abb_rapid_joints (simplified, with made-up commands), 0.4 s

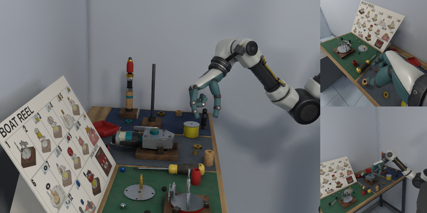R joints 27 10 110 31 -93 19, 541 -187 960, -1 43 -90, 100 4 1, 27, tips 15 18 125, 15 75 126, 6 44 75, -10 40 66, -22 39 59. Torso joints 346. Base. Camera 953 853 1334, -24 -92 -31, -97 24 4
MoveAbsJ [26.9,10.2,110.2,31.0,-93.5,19.2], v10, fine, tool0;
g_MoveTo 26.9;
Set_thumb [15.3,17.5,124.6];
Set_index [15.5,75.2,125.9];
Set_middle [6.1,43.6,74.7];
Set_ring [-10.1,39.7,65.8];
Set_little [-21.7,39.5,59.2];
Set_torso [345.6];
Set_base [0.0,0.0,0.0];

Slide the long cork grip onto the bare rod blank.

MoveAbsJ [23.5,13.0,110.5,35.0,-89.9,19.9], v60, fine, tool0;
g_MoveTo 26.6;
Set_thumb [15.2,17.6,124.6];
Set_index [15.4,75.3,125.9];
Set_middle [5.3,43.7,74.3];
Set_ring [-10.2,39.7,65.7];
Set_little [-21.5,39.6,59.2];
Set_base [-0.2,0.1,0.0];
